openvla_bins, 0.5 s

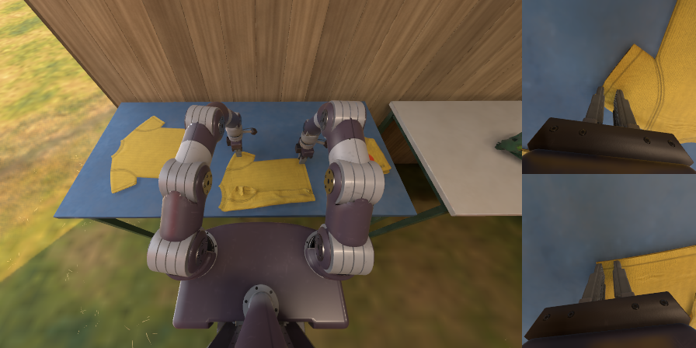R 208 -73 892, 0 50 86, 9 86 -50, 19. L -116 -113 915, 1 49 87, 10 87 -49, 20. Base. Head 0 60. Camera 751, 0 -50 -87

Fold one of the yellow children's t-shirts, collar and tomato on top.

128 131 126 128 128 127 26 128 131 126 128 128 128 26 128 128 128 128 128
